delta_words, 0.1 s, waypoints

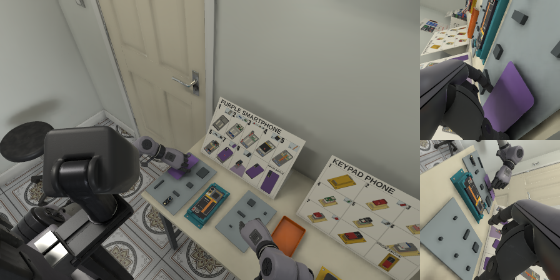R 163 879 320, 35 82 46, -72 -8 69, 72, tips 15 -13 123, 26 105 125, 5 44 74, -11 40 66, -27 38 59. L -121 996 684, 39 82 42, -80 8 59, 46, tips 15 -4 124, 24 -86 126, 5 -44 71, -11 -40 63, -27 -38 57. Base. Camera 1021, 0 76 64, 100 -1 0

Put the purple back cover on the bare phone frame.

R near 1 close 1t501501500i500500500m500500500r500500500l500500500 L right 5 up 15 near 10 tipnear 1 close 4t500497500i500501500m500500500r500500500l500500500 B500500500
